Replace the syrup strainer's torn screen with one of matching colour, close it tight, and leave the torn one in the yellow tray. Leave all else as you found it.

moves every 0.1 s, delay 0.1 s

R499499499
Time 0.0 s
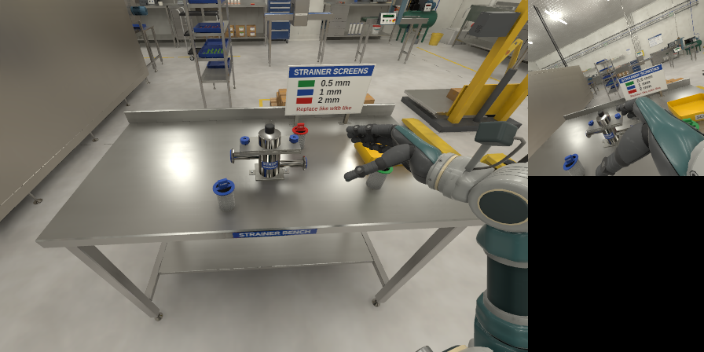C544 R543564338417544535526476593096t515488623i521606624m504606625r487607622l472604602e594620257

Rm500498500
Ri498500500m500481499r500489501l500498501
R499500499i496500500m500456485r500458494l502476507
Ri495500500m502445462r502437467l506446496
Rm502458456r503449447l507439468
Ri498500500m502482469r502476456l505461455
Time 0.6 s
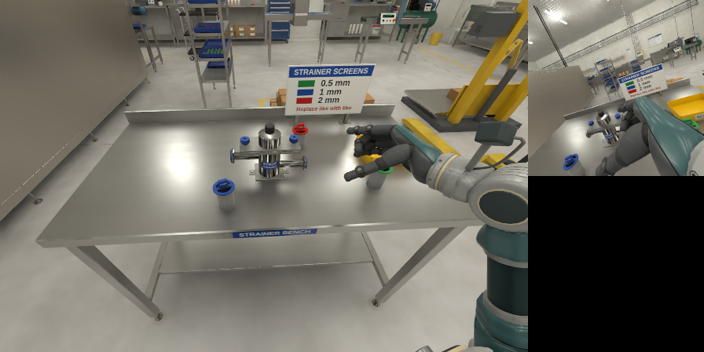C544 R543564338417544535526476593076t515488623i517605624m505553600r488551603l476563606e594620257

Rr501496479l501489465
Rm500499494l500501483
Rm500500495r500500498
Rr500501496l501500497 B504499496
B514496484
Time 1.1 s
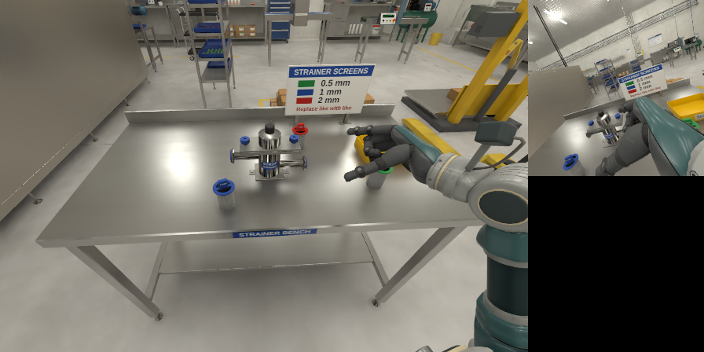C544 R543564338417544535526476593072t515488623i516605624m506544575r490539569l478539561e594620257

Rr500500498 B528491469
Rr500500499 B540486455
B548483447
B551482444
B548483446
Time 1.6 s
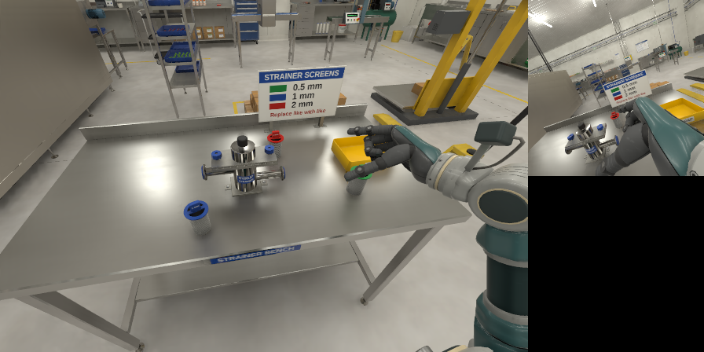C544 R544564338417544535526476593072t515488623i516605624m506544574r490540566l479539560e593620256

B541485453
B530489465
B517494481
hold
hold
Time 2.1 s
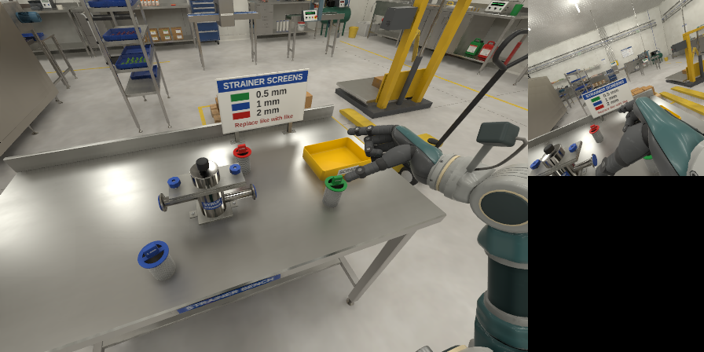C544 R543564337417544534526476594072t515488623i516605624m506544574r490540566l479539560e593620256

hold
hold
hold
hold
hold
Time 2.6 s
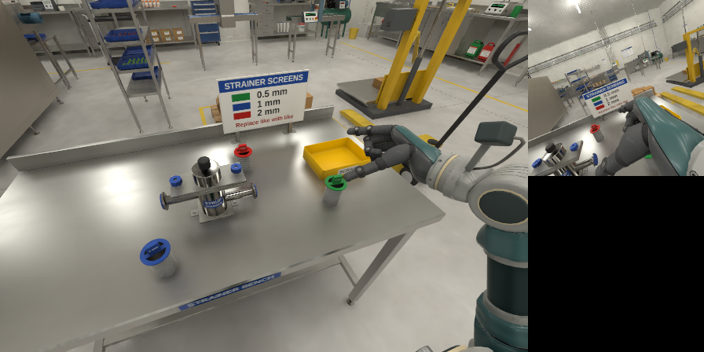C544 R543564338417544535526476593072t515488623i516605624m506544574r490540566l479539560e594620257

hold
hold
R499499500
R499498502502501500500
R499497505503501499500
R498495508505502499500
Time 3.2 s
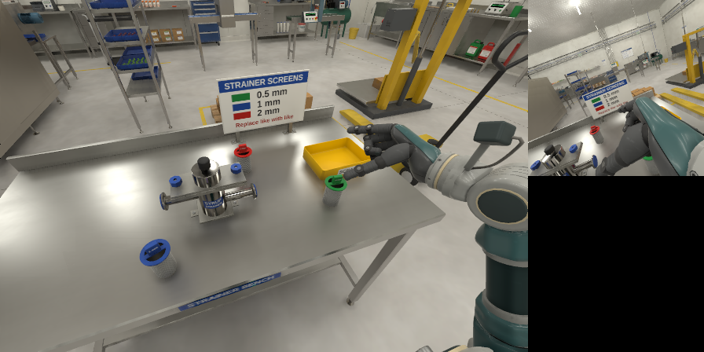C544 R543564338417543536527475593072t515488623i516605624m506544574r490540566l479539560e594620257

R498493511507503499500
R498492514508503498500
R497489516510504497500
R496487518512505497500
R495485519514505496500
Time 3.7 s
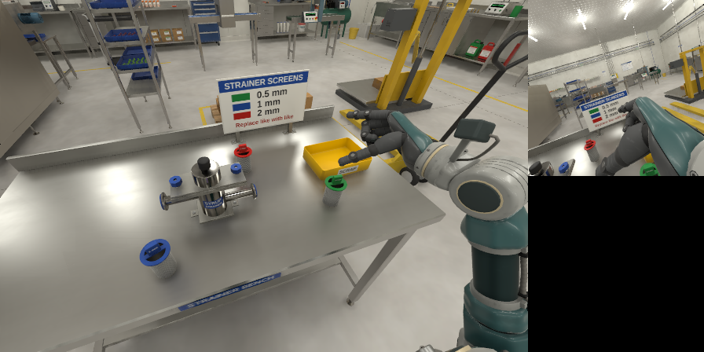C544 R543559346421541546530461587072t515488623i516605624m506544574r490540566l479539560e593620261

R494483520516506495500
R493481520517506494500
R490478520519506493500
R487476519521506492500
R484474516523507490500e490500519
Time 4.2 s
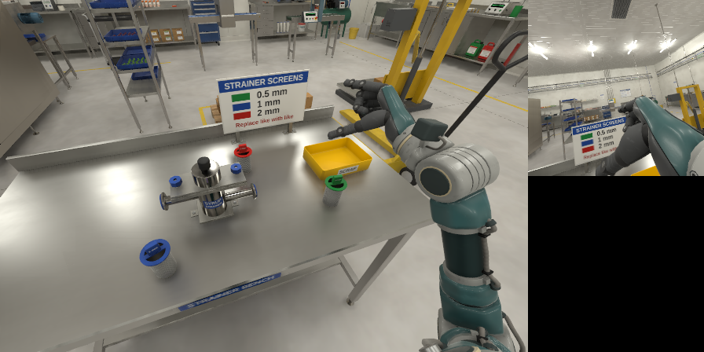C544 R540549358431532565532434567072t515488623i516605624m506544574r490540566l479539560e590620270

R481471513525507489500e492497519
R476469509527507487500e492496521
R471469505529506485500e491495522
R464468500531506483500e490493523
R456467495534505481500e490490525
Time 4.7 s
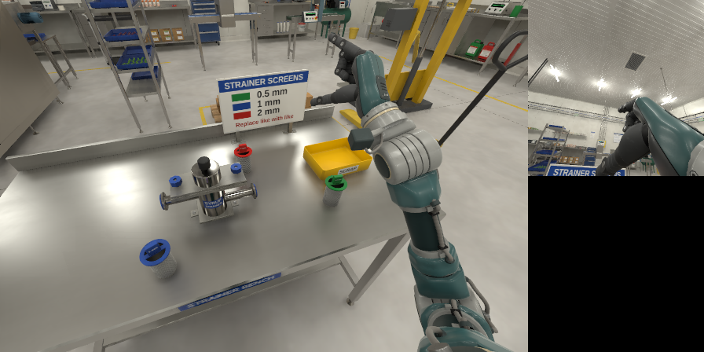C544 R529533365445512583518405525072t515488623i516606624m506544574r490540566l479539560e585618282

R448466489536502480500e491485528
R443468486536499479500e493479531
R442472484535496479500
R444478484534493480500
R448484484532492480500
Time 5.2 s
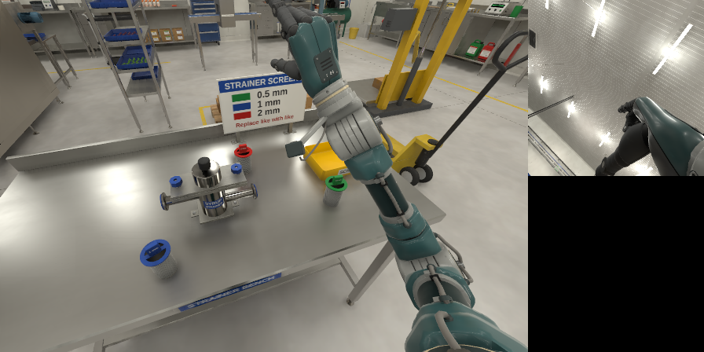C544 R501517360444479580482409464072t515488623i515606624m506544574r490540566l479539560e581609297

R451491484532492479500
R456499483532492478500
R460507484532493477500
R466514485532493476500
R470521483534493474500
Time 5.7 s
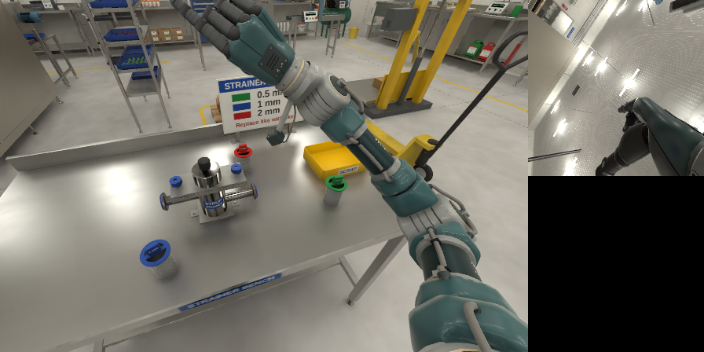C544 R477515351424466555461456419072t515488623i515606624m506544574r490540566l479539560e581589311

R474529480537493473500e501460512
R476537476543493471500e501459510
R478545475549493470500e498459509
R482550478553492470500e497463507
R488551484553491472500e494467506
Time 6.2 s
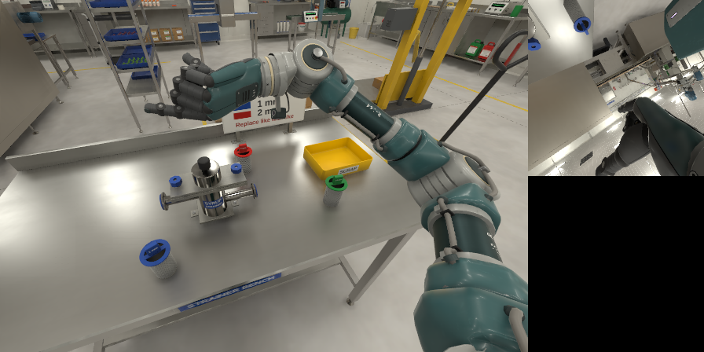C544 R463535339405480523471544415072t515488623i515606624m506544574r490540566l479539560e580569317

R494547492550491474500e495472505
R500543499548490474500e495473503
R506538505546489474500e495474502
R512531511543489474500e497474500
R516525516540490474500e497474499
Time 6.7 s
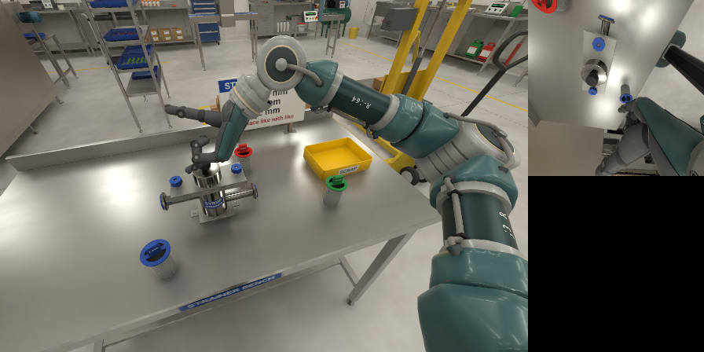C544 R463560338402518502517597482072t515488623i515606624m506544574r490540566l479539560e578554319

R519518519537491475500e497476498
R520512520534492475500e498476497
R521506520532493475500e498479497
R521500520529493476500e500480496
R521496519526494478500e499483496
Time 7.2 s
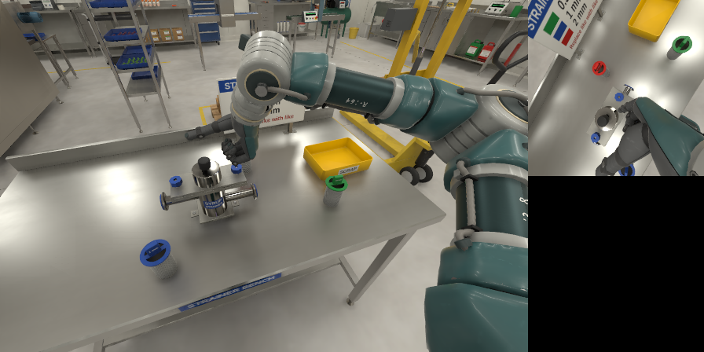C544 R475569349419557511555571544072t515488623i515606624m506544574r490540566l479539560e577542318

R520493518524496480500e500483495
R518491515521497481500e500486496
R516489513519498483500e499487496
R515488511516498485500e500490496
R513488509514499487500e501490496
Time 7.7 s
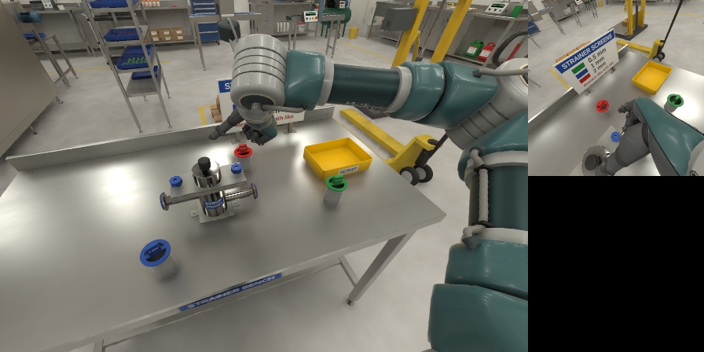C544 R486565359440574532569526568072t515488623i515606624m506544574r490540566l479539560e577533315

R511490507512500489500
R508491505510500491500
R506493503507500493500
R504494502504500495500
R502497500502500497500
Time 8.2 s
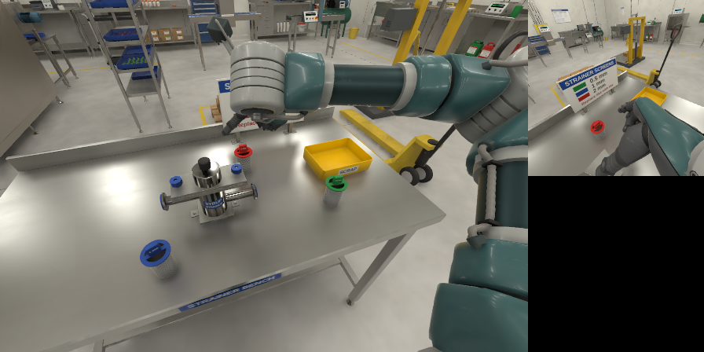C544 R492561363453576544570502571072t515488623i515606624m506544574r490540566l479539560e577529314

R500499499501500499500
hold
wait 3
R499499497
R498499497
hold
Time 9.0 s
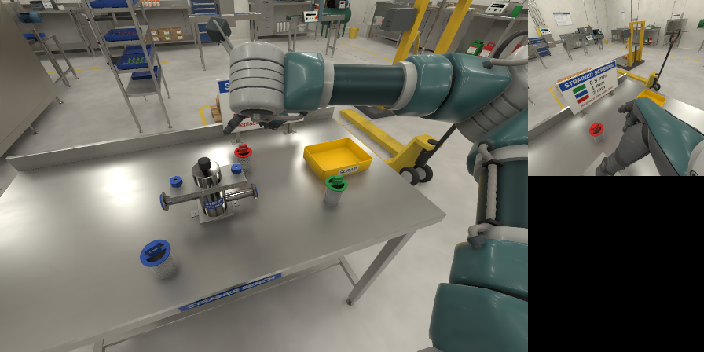C544 R492560363454577545570500571072t515488623i515606624m506544574r490540566l479539560e577529314

R499499498
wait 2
R499500499499500498500t500506501i500495501
R498502499496501496500t500511501i500489501
R496504499492502493500t500511501i500489501
R495505500490502490500t500512500i500488500
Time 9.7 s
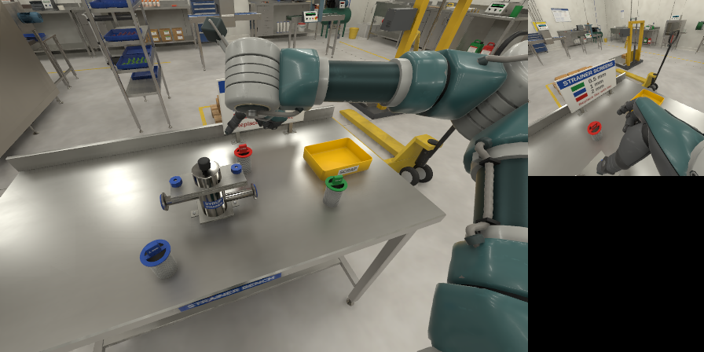C544 R492561363458580542571500570059t515496624i516597625m506544574r490540566l479539560e576528314

R495505500488502488500t500513500i500487500
R496505500488502488500t500513500i500487500
R496505499488502488500t500513500i500487500
R496506499488502488500t500512500i500493500e476489503
R495506500488502488500i500495500e474484500
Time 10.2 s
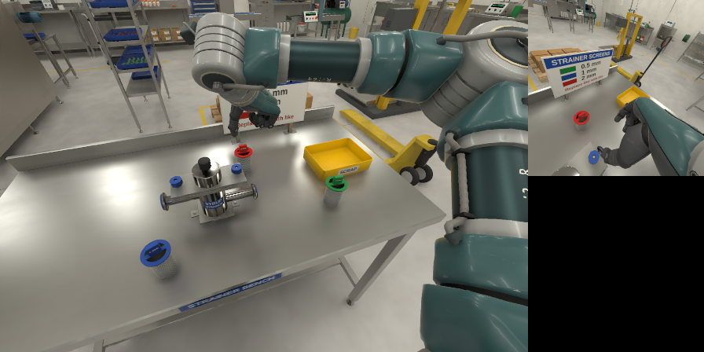C544 R491565363477594524574501568031t515514624i516578625m506544574r490540566l479539560e565524318

R495505500488502488500t500502500i500496500e472482499
R493511499489502490500t500502500e472484499
R491520498492502492500t501514497i501484497m500500499r500500498l500500499e472487498
R489527498494501494500t500501500i499499500m501500500r500500499e474495501
R487529497495501495500t501516496i501485496m500500499r500500499l500500499
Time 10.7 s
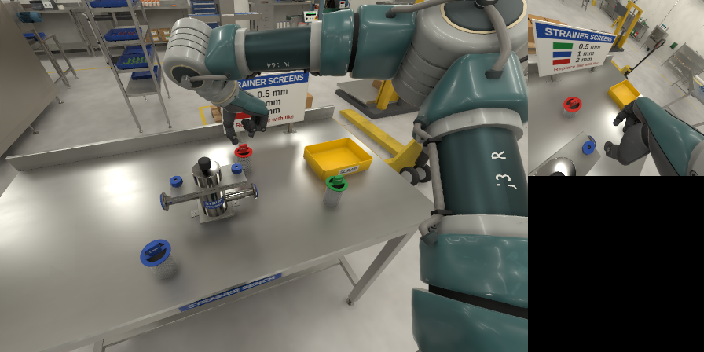C544 R488572362495600506576500565013t516526623i516566624m506544574r490540565l479539559e551516317

R488527497496501496500t499493501i499507501m500500501r500500501l500500501
R491520497498501497500l500500501
R495511498499500498500i499510502
hold
hold
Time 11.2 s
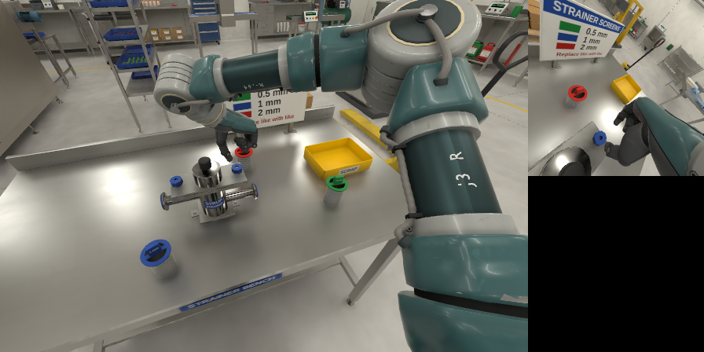C544 R484582362500600500577500564021t515521624i515572625m506544575r490540566l479539560e542519320

hold
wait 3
R498507498
R497515498
R496521499
R496522499
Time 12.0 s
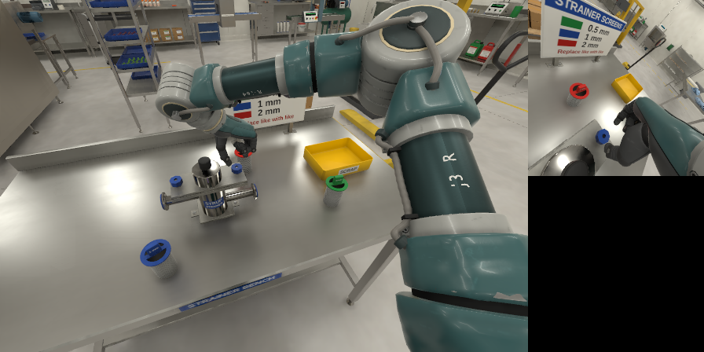C544 R483586362500600500577499564022t515521624i515572625m506544575r490540566l479539560e541520321

R497520499
R499514499
R500508498
hold
hold
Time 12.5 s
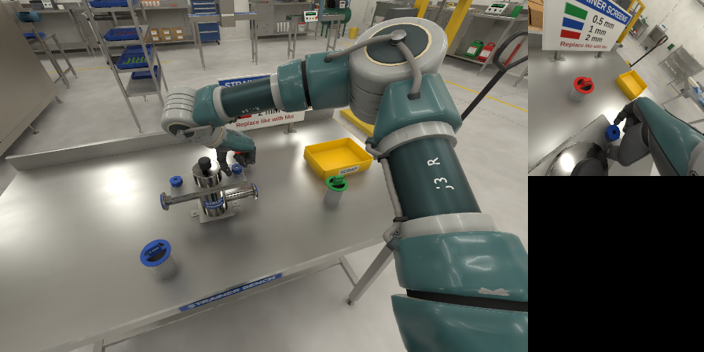C544 R483594362500600500576500564022t515521624i515572625m506544575r490540566l479539560e540525323

hold
R499499499t501505500i500496500
hold
Ri500496500
Rt500504500i500496500
Ri500496500
Rt500503500i500496500
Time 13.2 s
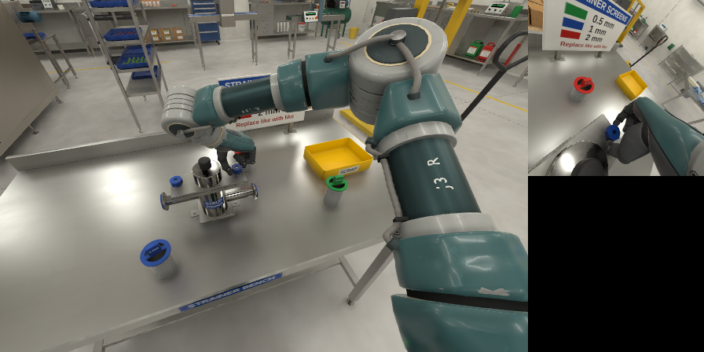C544 R483594362500600500577500564015t515526624i515568625m506544575r490540566l479539560e540525323

Rt500503499i500496499
Rt501515496i502485496m500500497r500501498l500500498
Rt502526491i504475490r500500497l501500497
Rt503529489i505472488m500500497
R499499499500494500500t503530489i505471488m500500497r500500497l501501497
R499499498500484500500m500500497r500500497
R500499498500472500500m500500497l500500498
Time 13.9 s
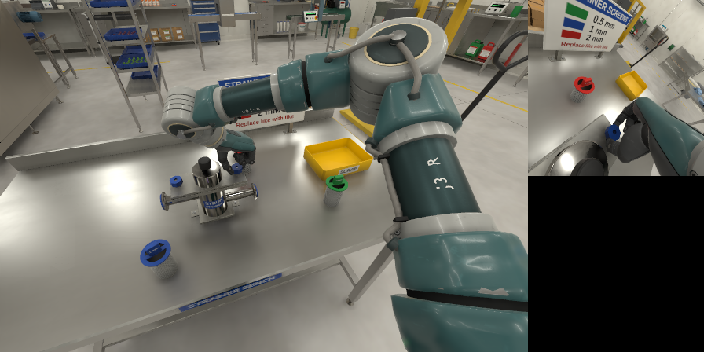C544 R483594362500600500575500567011t515529624i515565625m506544571r490540563l479539557e540525322

R500499499500462500500m500500497r500500497l500500498e533496495
R499499499500456500500
R499499498500455500500m500500497r500501497l500501498
R499499498500457500500
R499499498500462500500m500500497r500501498l500501498
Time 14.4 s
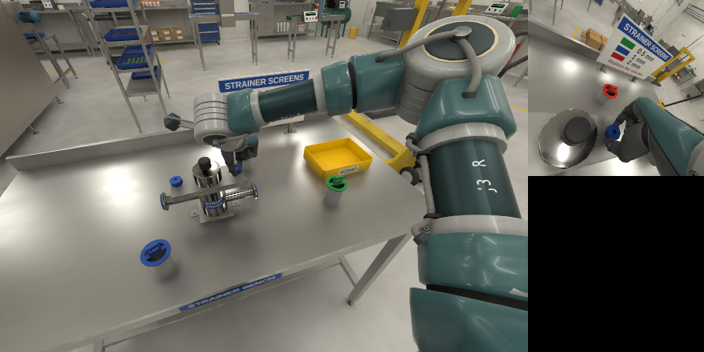C544 R483594362500600500518500598010t516529624i515565625m506544567r490540559l479540554e557524320

R499499498500473501500
hold
R499500498500497500500t502528489m500501499r499501499l500501499
hold
hold
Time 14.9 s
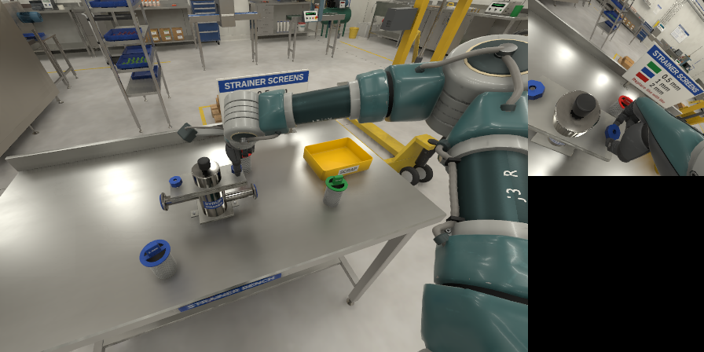C544 R482594362500600500479500598011t516529624i515565625m507544564r490541557l478541551e567528318

Rt501515495i503484495
Rt501500500i500499500m500499500r501499500l500499500
Rt500499500i500501500
Rt500498500i500501500
R499500498t500498500i500501500
Rt500497500i500502500
R499499498500499500500t500492500i500508500m500500504r499500503l501500501
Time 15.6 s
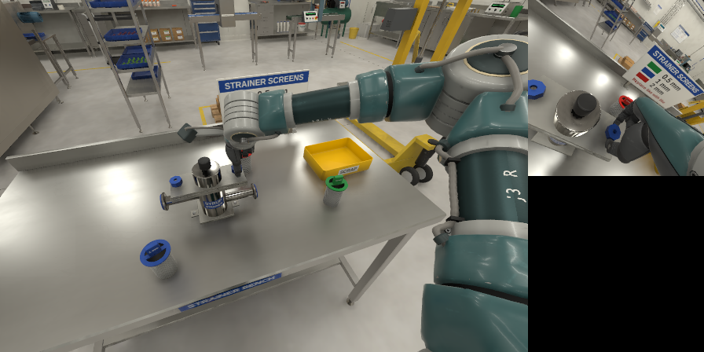C544 R482594362500600500479500598014t516527624i515569625m507544563r491541556l478541551e567528318

Ri501508499m500500506r500499504l501498505
R500499499i501504500m500500506r500499507l501499504
Rm500500506
Ri500499500m500500505l500500502
Rr500500502
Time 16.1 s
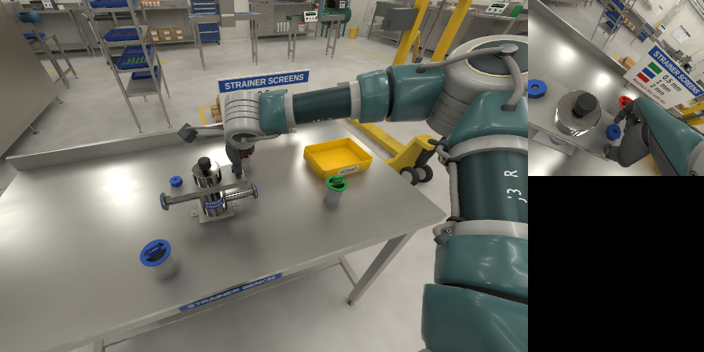C544 R482594362500600500478500597025t515519624i515576625m507544570r491540563l479540555e567528318

Rm500500502r500500502l500500502
R501499495l500500502
R501498490
R495498485l500500502
R489498481
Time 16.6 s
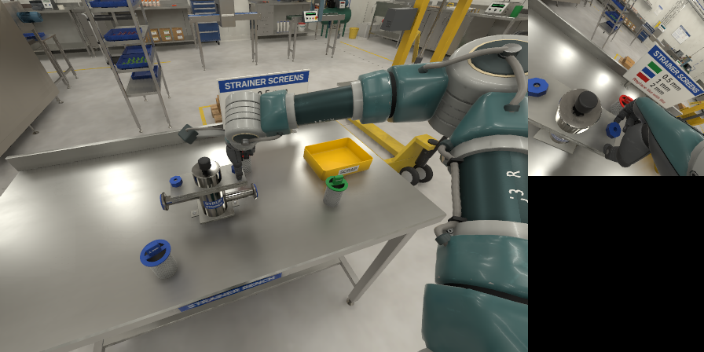C544 R483594360500600500478500597026t515519624i515575625m507544574r491540565l478540558e568528318

R491499478i500496500l501499501
R499499477i501491500e502495497
R511500483i500489500
R520500493i500489499
R523500506i498493499
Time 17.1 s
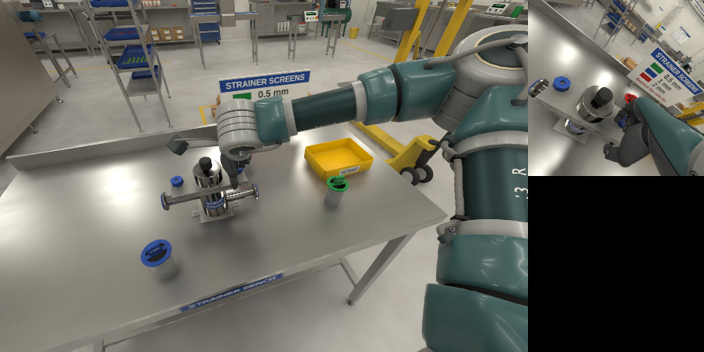C544 R482594351500600500477500597026t515519624i517577626m507544574r491540566l479539560e569525317

R519501516
R508501521i498504501
R497501520i499505501
R487500511i499506501
R481499502i500504500
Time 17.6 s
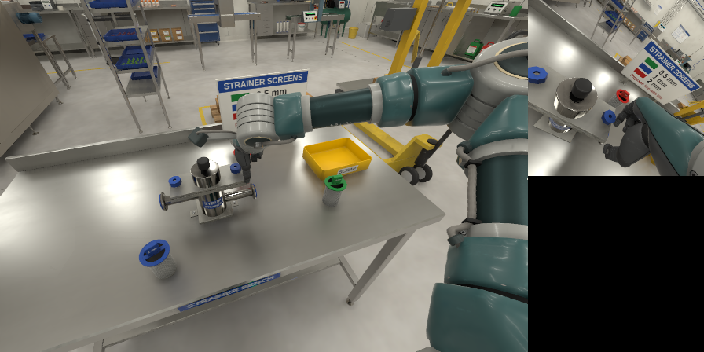C544 R488594358500600500478500597023t516519624i515571625m507544574r491540566l479539560e572528316

R480498491
R482499483i502499500
R490499477e494494500
R500499477i502492500
R512499483i501490499
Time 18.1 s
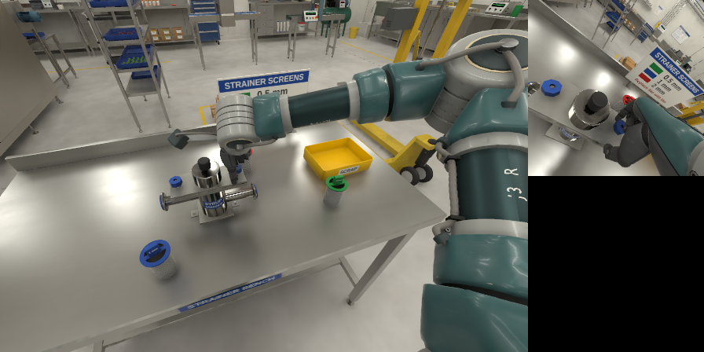C544 R480594355500600500478500598029t516519624i515582626m507544574r491540566l479539560e566526317

R520500493i500490499
R522500506
R519501515
R510501520i498505500
R499502520i498508501
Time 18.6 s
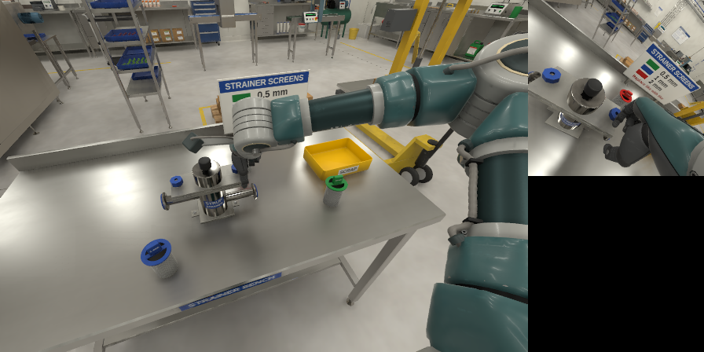C544 R487593354500600500477500597021t515519624i517565624m507544574r491540566l479539560e573527316

R487501514i498510501
R480500504i498509501
R480498491i499506501
R483498482e487494502
R492499478i501499500e495494499
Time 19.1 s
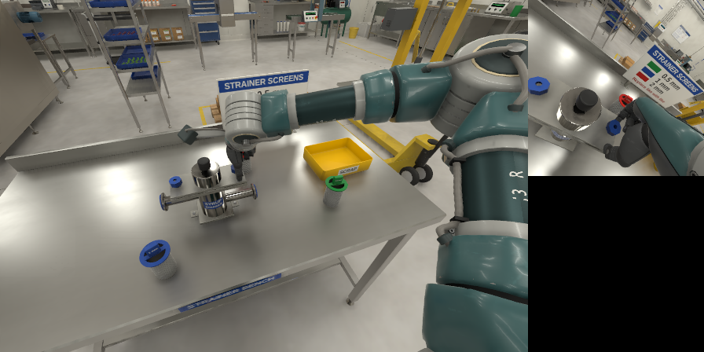C544 R482594359500600500478500598027t516519624i513579625m507544574r491540566l479539560e568527317

R501500478i502493500
R512500484i502490500
R520500493i500487499
R523500505i499489499
R522500516
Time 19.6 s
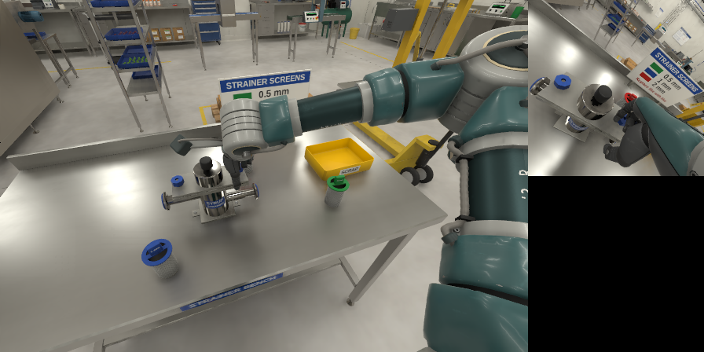C544 R484593351500600500476500597025t515519624i518575626m507544574r491540566l479539560e571526316

R511501522i498503500
R499502521i497507501
R487501513i498509501
R481500506i498508501
R486499504i500505500
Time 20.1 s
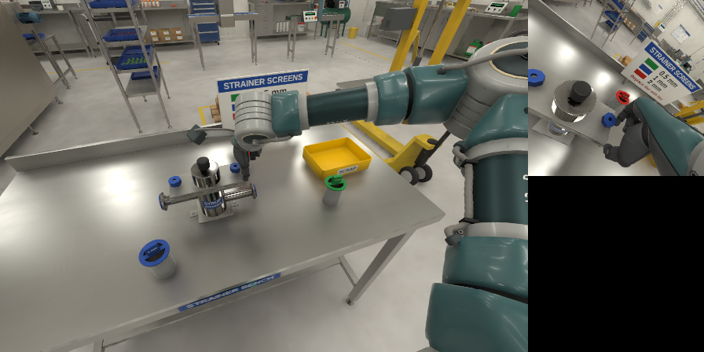C544 R486594359500600500478500597024t516519624i514572625m507544574r491540566l479539560e571528316

R493500505i500502500
R498500506i501499500
R499500504
Ri501498500
R499499500
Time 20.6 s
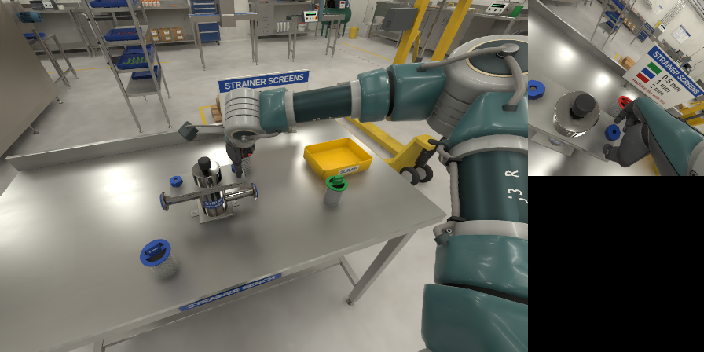C544 R483594363500600500478500598026t516519624i514576625m507544574r491540566l479539560e567528318

hold
hold
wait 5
R501499492
R501498486e503495497
R495498482
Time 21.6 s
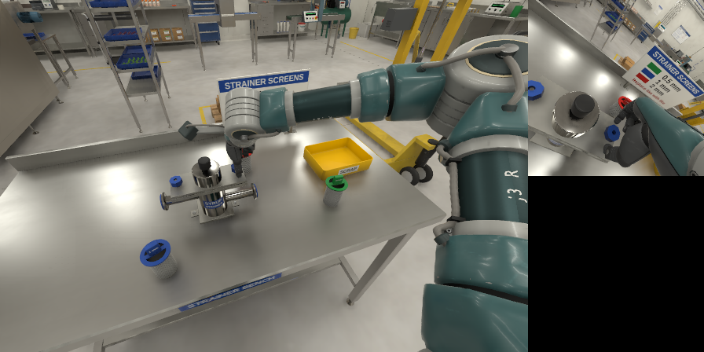C544 R483594362500600500478500598026t516519624i515575625m507544574r491540566l479539560e568528318

R489499480
R491500478i501495500
R499499477i501491500
R511499483i501488499
R520500492i500488499
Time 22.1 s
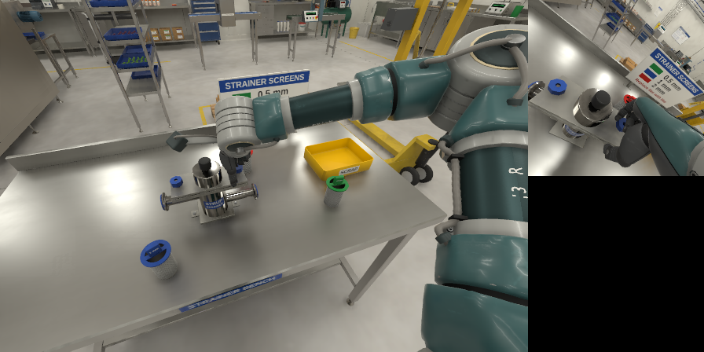C544 R481593353500600500477500597029t516519624i516582626m507544574r491540566l479539560e567525317

R522501506i499493499
R518501516i498499500
R508501520i498503500
R498501519i498507501
R487500512i499507501
